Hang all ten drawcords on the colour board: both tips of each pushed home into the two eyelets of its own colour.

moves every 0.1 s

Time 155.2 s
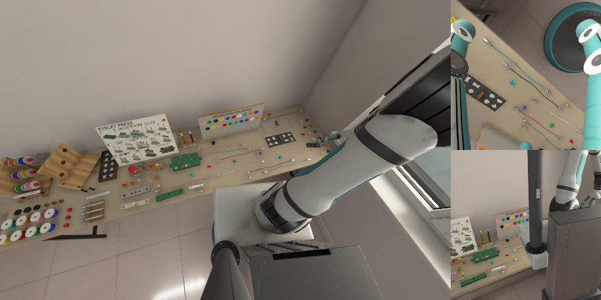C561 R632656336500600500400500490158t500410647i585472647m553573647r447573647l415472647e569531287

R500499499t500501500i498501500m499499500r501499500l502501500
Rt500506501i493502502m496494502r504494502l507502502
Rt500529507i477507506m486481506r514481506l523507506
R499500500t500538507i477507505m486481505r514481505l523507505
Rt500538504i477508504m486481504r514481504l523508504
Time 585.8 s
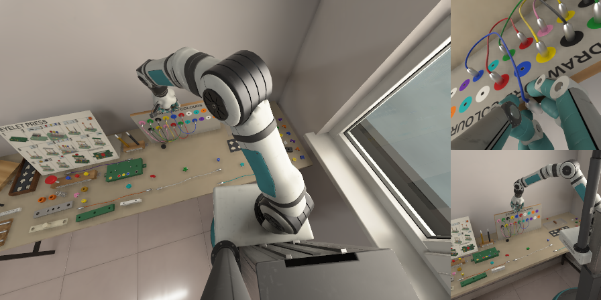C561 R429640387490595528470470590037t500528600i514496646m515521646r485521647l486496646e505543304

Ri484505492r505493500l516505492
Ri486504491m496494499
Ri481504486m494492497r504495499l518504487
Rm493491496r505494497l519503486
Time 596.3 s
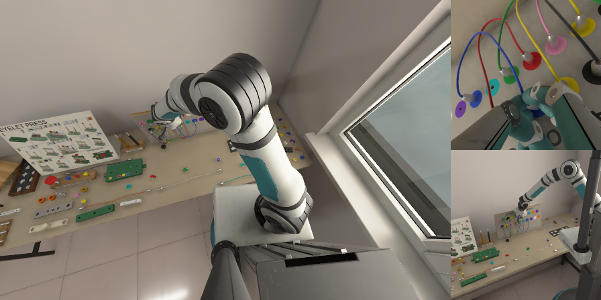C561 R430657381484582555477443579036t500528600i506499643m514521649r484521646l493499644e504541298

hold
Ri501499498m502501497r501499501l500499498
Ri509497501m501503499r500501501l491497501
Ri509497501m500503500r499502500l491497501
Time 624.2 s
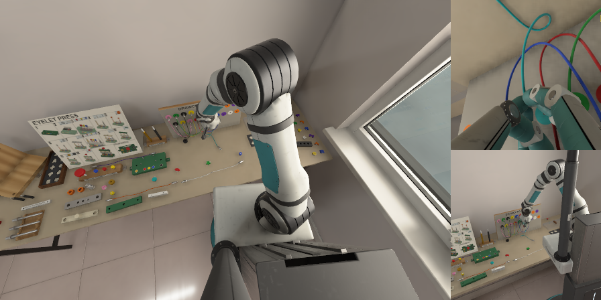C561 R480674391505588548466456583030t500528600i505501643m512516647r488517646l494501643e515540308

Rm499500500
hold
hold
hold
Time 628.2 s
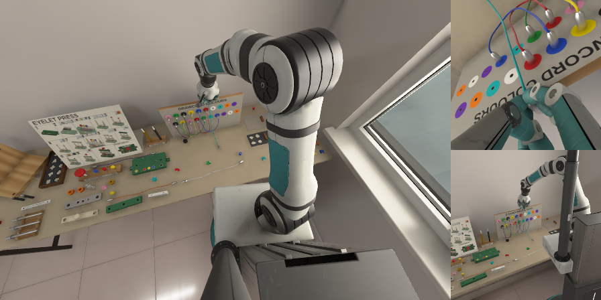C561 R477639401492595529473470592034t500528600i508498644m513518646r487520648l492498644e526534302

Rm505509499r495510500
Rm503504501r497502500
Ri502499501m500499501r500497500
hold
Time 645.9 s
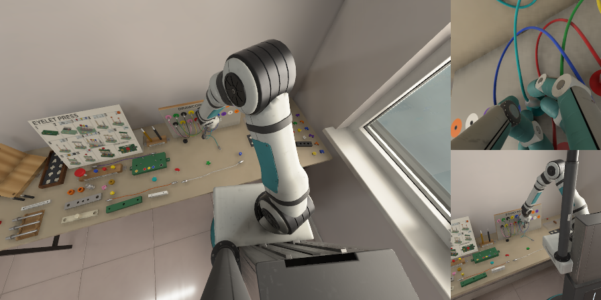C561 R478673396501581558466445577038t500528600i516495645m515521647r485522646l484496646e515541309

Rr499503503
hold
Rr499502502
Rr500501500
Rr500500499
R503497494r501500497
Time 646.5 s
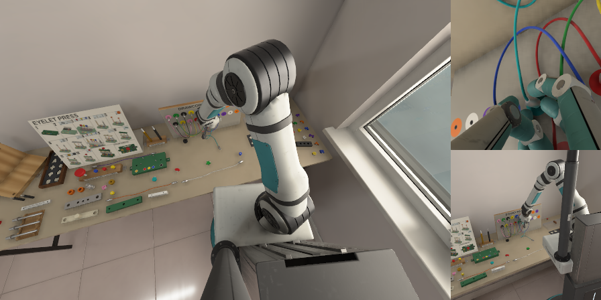C561 R478673396501581559466445576038t500528600i516495645m515521647r484522648l484496646e514541309

R506493484r501500496
R512489477499504500500i500500501r500500499
R520488475498511500500l501500501
R527490482496518500500r499500502
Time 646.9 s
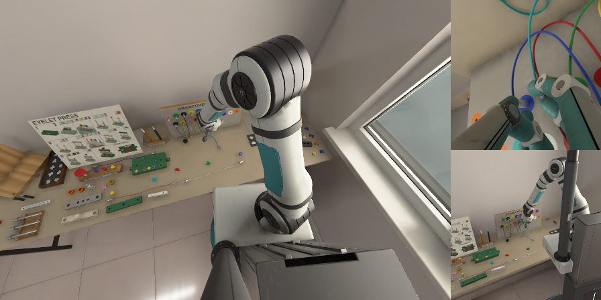C561 R483669388505582557472446580038t500528600i516495646m515521647r485522645l484496646e518536303

R531492492493524501500l501499501
R533494499492528502500
R534495501493529502500
R534495501493528503500
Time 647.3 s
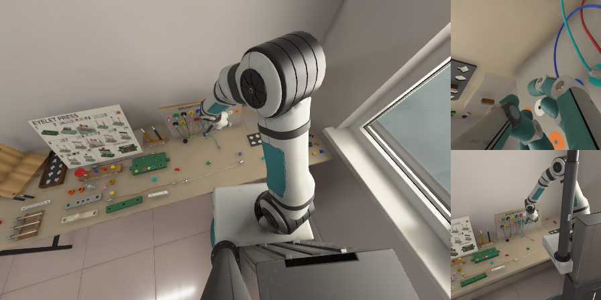C561 R497666386523587543507455589038t500528600i516495646m515521647r484522647l484495647e521535303

R534494502493528504500
R534494502494528504500
R535494503495528505500
R535494503496528506500
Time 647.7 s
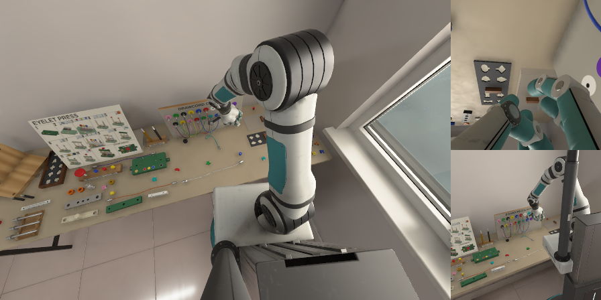C561 R512664387531593522547465581038t500528600i516495646m515521647r484522647l485495647e526536306

R536494503496528506500
R535494503496526506500
R532495504497524505500
R527496503498520504500
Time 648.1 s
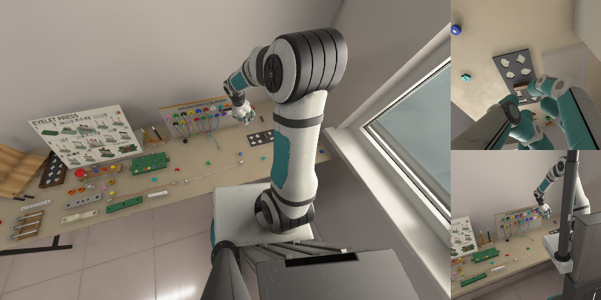C561 R527662388527596505578475558038t500528600i516495646m515521647r484522647l485495647e532537310

R522496502499516504500
R515497501500511503500
R508498499
hold
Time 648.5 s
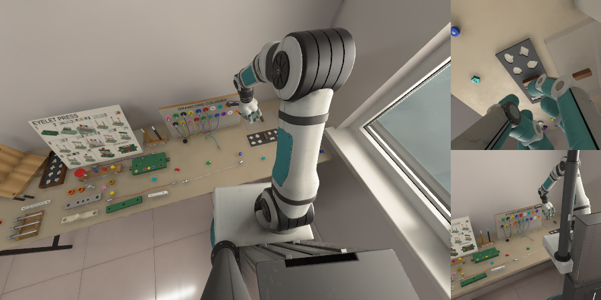C561 R533661389524597500587479544038t500528600i516495646m515521647r484522647l485495647e535537311

hold
hold
hold
B500502500
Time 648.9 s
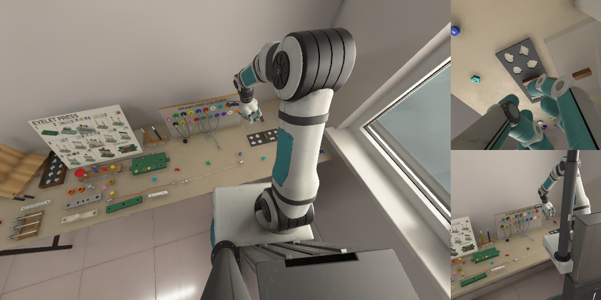C561 R533661389524597500587479544038t500528600i516495646m515521647r484522647l485495647e535537311

B499508500
B497516500
B495525500
B494533500
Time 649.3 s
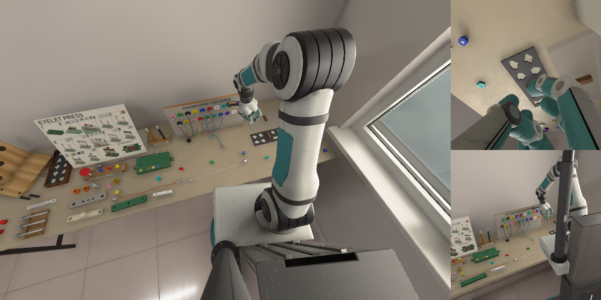C561 R533662389524597500587479544038t500528600i516495646m515521647r484522647l485495647e536537311

B492540500
B491545500
B491550500
B490554500
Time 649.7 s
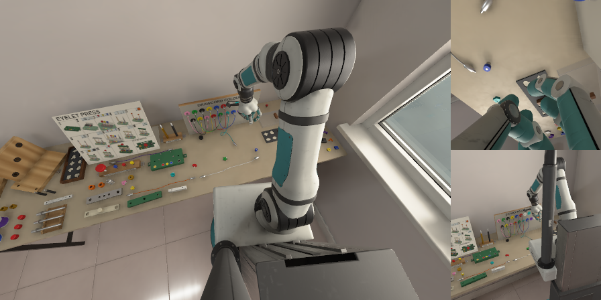C561 R533661389524597500587479544038t500528600i516495646m515521647r484522647l485495647e537537312

R500500500 B489557500
B489558500
B490558500
B490557500
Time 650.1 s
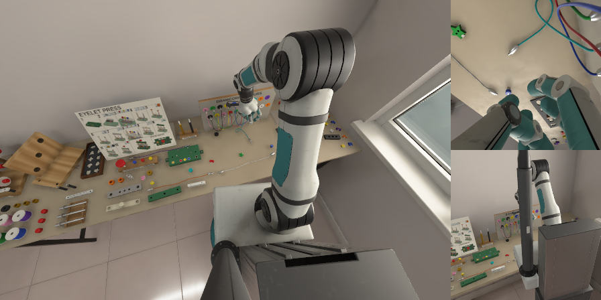C561 R533661389524597500587479544038t500528600i516495646m515521647r484522647l485495647e538537312

B490555500
B490551500
B491546500
B492540500
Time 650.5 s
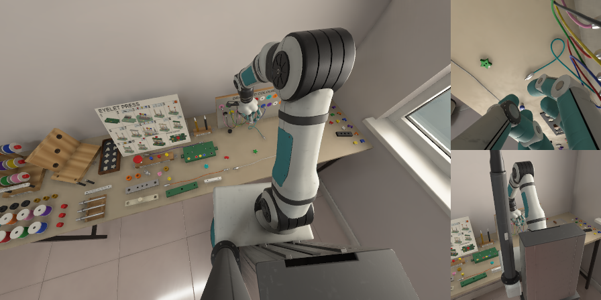C561 R533661389524597500587478544038t500528600i516495646m515521647r484522647l485495647e538537312

B494534500
B496526500
B497518500
B498509500
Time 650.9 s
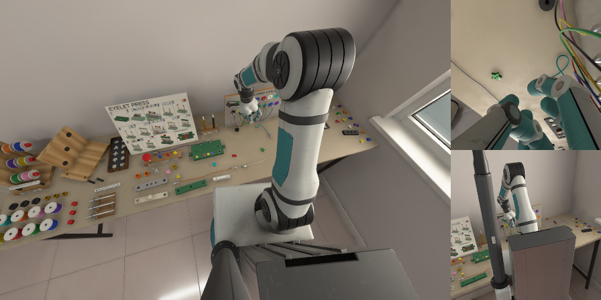C561 R534662389524597500587478544038t500528600i516495646m515521647r484522647l485495647e536537311

hold
hold
hold
hold
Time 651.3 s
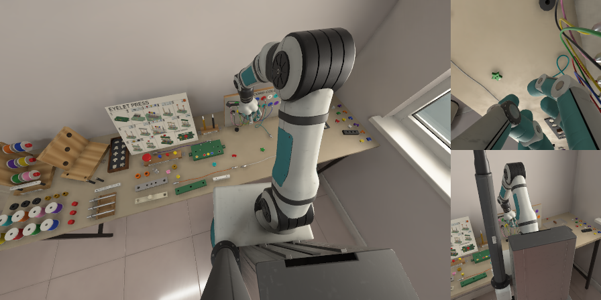C561 R533662389524597500587479544038t500528600i516495646m515521647r484522647l485495647e535537311

hold
hold
hold
hold
hold
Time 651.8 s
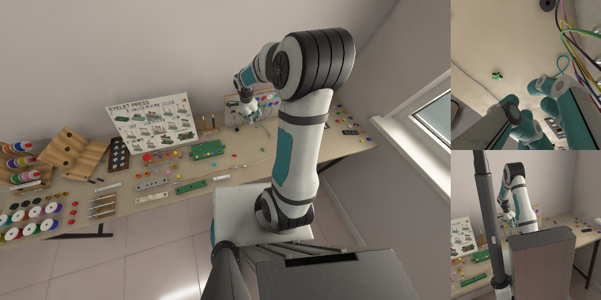C561 R533662389524597500587479544038t500528600i516495646m515521647r484522647l485495647e535537311

R510497500500506502500
R520495501500512505500
R531494502501518507500
R537494503502522509500
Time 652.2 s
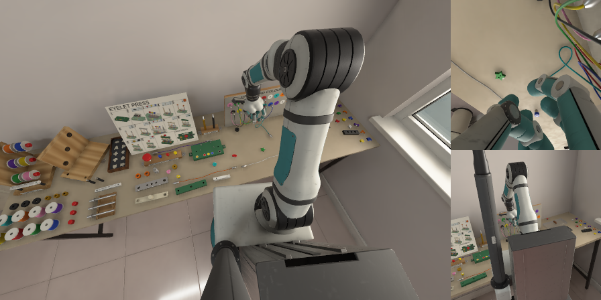C561 R540660390518598497594484529038t500528600i516495646m515521647r484522647l485495647e539537311

R539497503503525510500
R539502502503527509500
R537509501503527508500
R535514501504527508500
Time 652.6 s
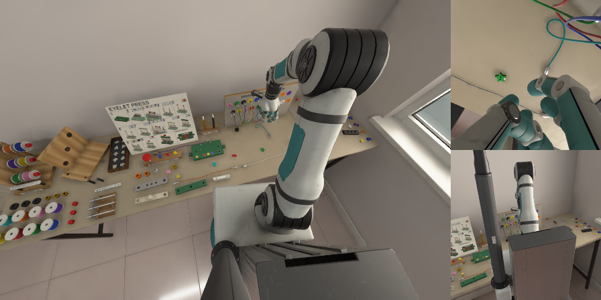C561 R556661391502600497599498489038t500528600i516495646m515521647r484522647l485495647e548537312

R533519501506527507500
R531522500506527506500
R529526499506527505500
R527528499506526504500
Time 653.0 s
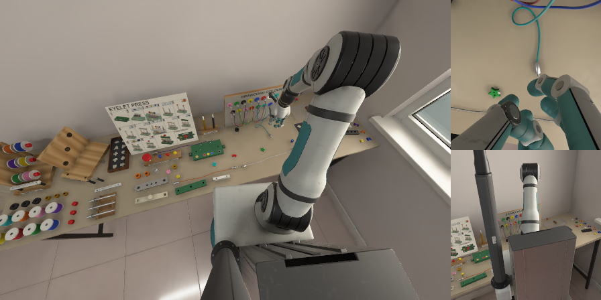C561 R569671392492599506586510450038t500528600i516495646m515521647r484522647l485495647e556540315

R523527498506523503500
R519523498505519502500
R514518498504515502500
R510513499503511501500
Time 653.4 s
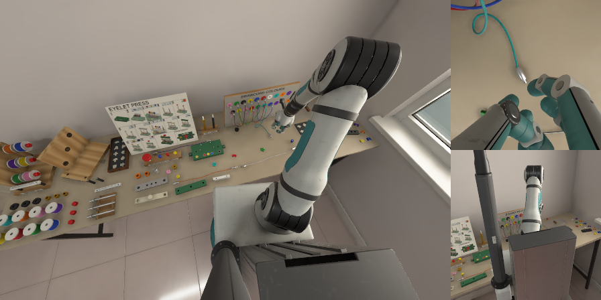C561 R578682392491598516567518428038t500528600i516495646m515521647r484522647l485495647e562544319

R506507499502506500500
hold
hold
hold
R500499499
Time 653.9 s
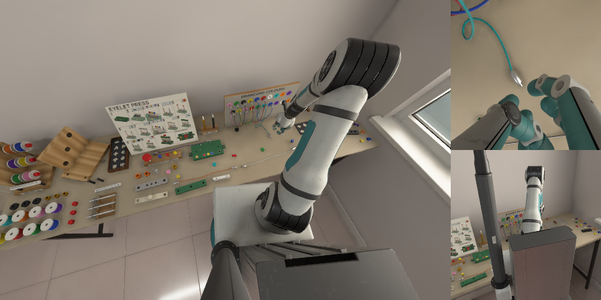C561 R580684392492598518563519424038t500528600i516495646m515521647r484522647l485495647e563544319

hold
R499499499
hold
hold
hold
